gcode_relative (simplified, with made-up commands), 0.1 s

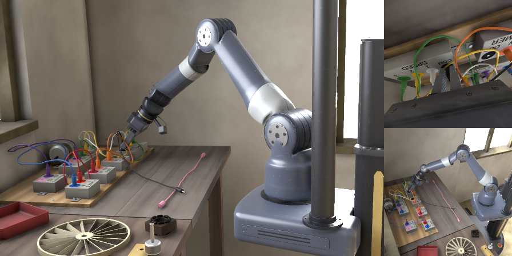R 706 -139 64, 59 19 -78, -29 96 0, 11. Base. Camera -314 1203 458, 48 -86 -20, -88 -48 -4

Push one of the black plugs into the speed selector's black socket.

G91 G1 X0.0 Y0.0 Z0.0 A0.0 B0.0 C0.0 S22.0
